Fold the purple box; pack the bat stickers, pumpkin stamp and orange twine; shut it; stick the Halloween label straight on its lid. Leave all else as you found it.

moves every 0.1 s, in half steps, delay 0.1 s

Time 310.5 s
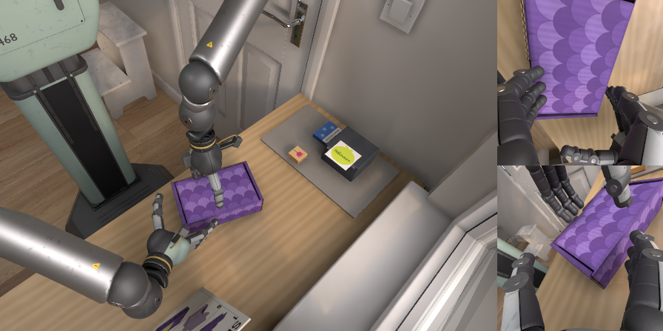C555 R470681338523537590584540463126t500425645i523573647m500574647r477574646e394608306 L487676355508598482542480411097t500558645i523444646m500444646r477443647e515570424

R482438503491506510500 L516456516511484506500t500501500i500499500m500499500r500500499e498468506
R491462503494504506500 L518456516511482506500t500504500i500496500m500496500r500497500
R495486503 L518460516509484505500t500506500i500494500m500495500r500495500
L513476513505490504500
hold
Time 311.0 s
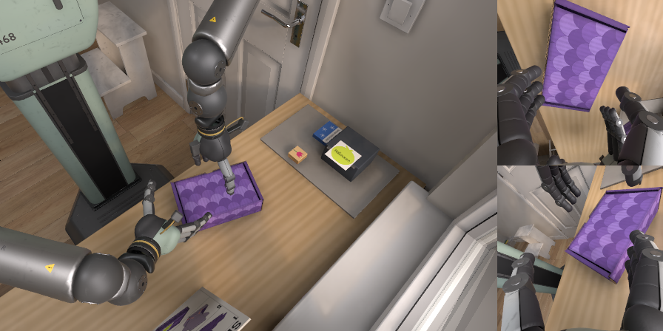C555 R467670338524545586579543456126t500425645i523573647m500574647r477574646e382605298 L491664359505600492555490417105t500562645i523439647m500439647r477439647e515563427

Li500499500
hold
hold
hold
Li500498500m500499500r500498500
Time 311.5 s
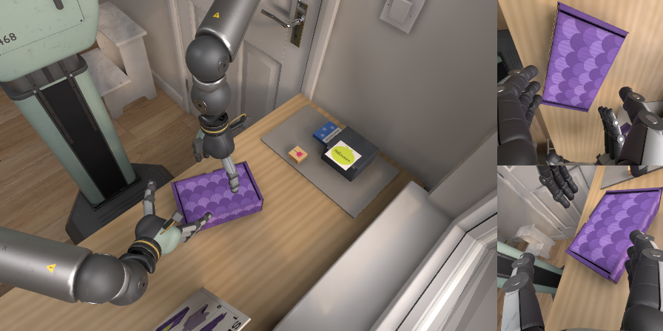C555 R467670338523544586579543457126t500425645i523573647m500574647r477574646e382605298 L492664360504600492556491418112t500566645i523436647m500437647r477436647e515562427

Lt500503500i500491498m500496500r500491498
Lt500506500i500476492m500493500r500476492
Lt500508500i500468487m500491500r500468487
Lt500507500i500474488r500474487
Li500485491r500485491
Li500492493r500493494
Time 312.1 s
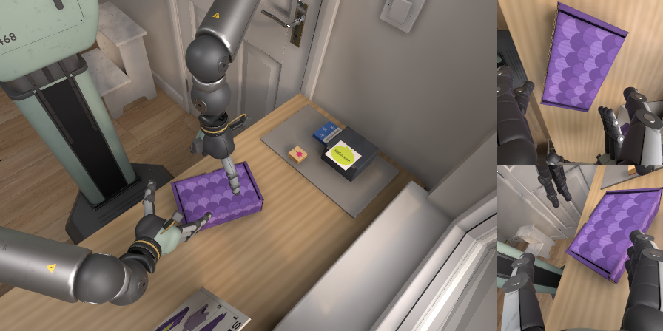C555 R467670338523544587579543457126t500425645i523573647m500574647r477574646e382605298 L492664360504600492556491418126t500573645i523405636m500427646r477405635e515562427

Lt500501500r500493494
Lr500496496
R491494508489500496500t500501500r500499500 L505496504500490500500t500499501m500502501
R477486518468500489500t500505502i500498501m500497501r500497501e440514478 L515492511497470501500t500493502i500499499m500510503r500501500
R465480522450500486500t500501500i500499500m500499500r500498500e419526478 L522490516496456501500t500498500i500497498m500501500r500499499
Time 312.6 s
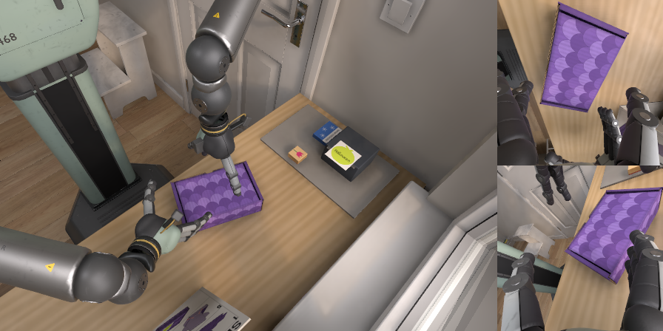C555 R467670339524547585580541455126t500425645i523573647m500574647r477574646e380605297 L492664360505600493559491419126t500576645i523400631m500426647r477399630e515562428

R461478523442502483500t500502500i500498500m500498500e424520482 L525490521494450500500t500496499m500503499
R460476525437502481500t500506502i500497501m500497501r500496501e434500483 L529488520493444502500t500497501i500498498m500505501r500499500
R460480531431502480500t500500499i500500499m500499500r500499500e455484483 L533488521493440502500t500500499i500498498m500499499r500499500
R462486538429500479500t500502499i500497499m500497499r500496500 L534490524493440502500t500498499i500499499m500501499
R468492540440492483500t500501498m500497499r500496499 L534488524491440501500t500497499m500501499
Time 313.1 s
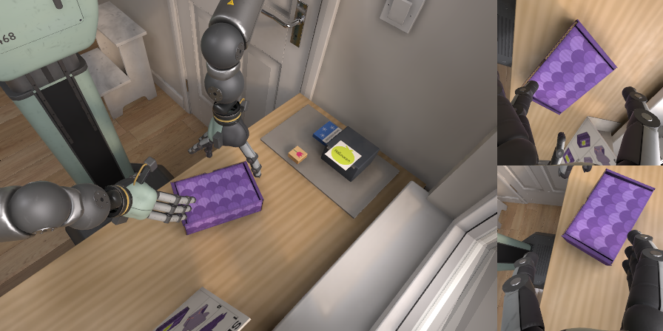C555 R458665344535580548582498443123t500430646i523571648m500571647r477570647e361607291 L500661365507599490590489457120t500571646i523398630m500433648r477397629e517563437

R474494540454480487500t500503499i500496499m500497499 L537488522491436501500t500496499m500503499
R480504542465472491500t500503500i500496500m500496500r500496500 L535488522493436502500t500496500m500504500
R483510545470470495500t500504500i500495500m500495500r500496500 L535488522494438500500t500496500m500504500e501500521
R483512547470470495500i500495500m500495500r500495500e555480512 L533488521494438500500t500497500m500504500e501496523
R485512548468468494500t500503500i500495500m500495500r500495500e563466512 L532488523491436501500t500497500m500504500e499500523
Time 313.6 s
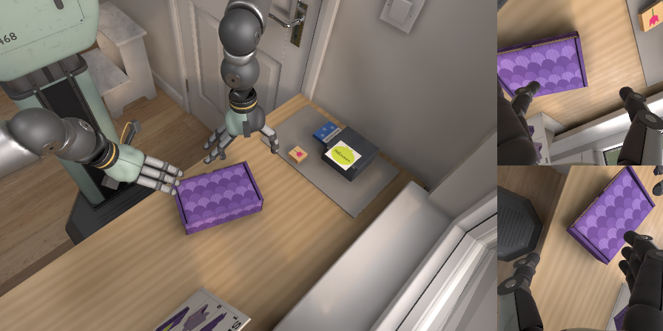C555 R451665355540590519588467466114t500433645i523565647m500565647r477564647e368604292 L511658371512599488598490516112t500566645i523397629m500437647r477399630e518565447

R484512549468468494500t500503500i500495500m500495500r500495500e572460517 L534490524491436501500t500497500m500504500e498490518
R484512549470470495500t500503500i500495500m500495500r500496500e579450523 L532492523493438502500t500497500m500504500e498484512
R485512546470470495500t500506500i500495500m500495500r500495500e586440532 L533492521491440501500t500494500m500504500e501496517
R483512545468470494500t500503500i500495500m500495500r500496500e593436545 L531496521487442502500t500497500m500504500e499508529
R487510534477478494500t500503500i500497500m500497500e571452540 L531500523482444503500t500494500m500504500
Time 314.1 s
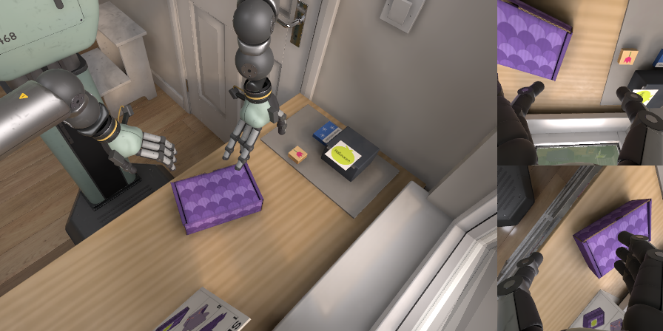C555 R448669367542591505591458505102t500438645i523557647m500557647r477557646e389591298 L521656377517598489572495569101t500561645i523397629m500442647r477399630e518563453

R493504517t500503499 L531500523479446501500t500493500m500505500
Rt500504499 L529502522476448503500t500491500m500505500
Rt500503500i500497500m500497500r500497500 L525506519476450503500t500492500m500505500
R496498499t500508501i500495500m500495500r500495500 L527508519477450501500t500492500m500505500
Rt500501500i500500501m500499500r500500501 L531508523477448501500m500505500
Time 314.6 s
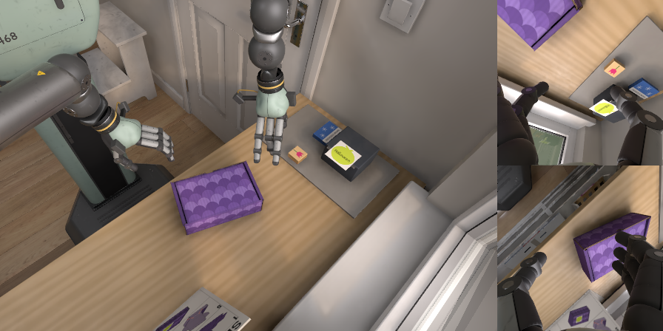C555 R447670371544590499588457518094t500443645i523554646m500554647r477554646e398585303 L530657382522595480529514595086t500552645i523397629m500449647r477399630e517568467

Ri500502500m500502500r500502500 L530508524476450503500t500494500m500505500
L527508521476450503500t500495500m500505500
Rm500502500 L527508519477450501500t500494500m500505500e489510532
L527508519477448501500t500500499m500505500
L527508519476448503500t500497500m500505500
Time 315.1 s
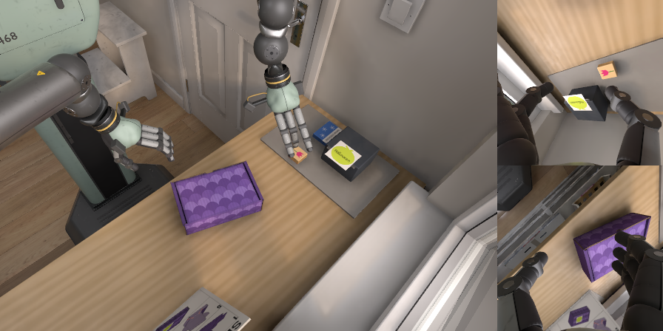C555 R447670372544590500588457518092t500444645i523554647m500554647r477554647e398585303 L539660388532591472482535592072t500545645i523397629m500456647r477399630e515573479

L527508521476450503500m500505500
L529508522477450501500t500496500m500505500
L529508520477450501500t500495500m500505500
L529508520477450501500m500505500
L527508519477450501500t500495500m500505500
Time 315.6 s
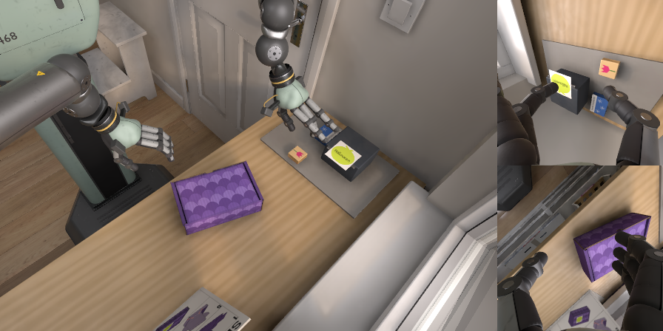C555 R447670371544590500588457518093t500444645i523555647m500554647r477555647e398585303 L548663394544585470442552562061t500541645i523397629m500462647r477399630e512577486

L518506514483462501500t500495500m500505500
Lt500495500m500503500
L497496501498498499500m500505499r500499499
Lt500489498i500504504m500517496r500501501
L498498499t500499500i500500501m500501500r500499499
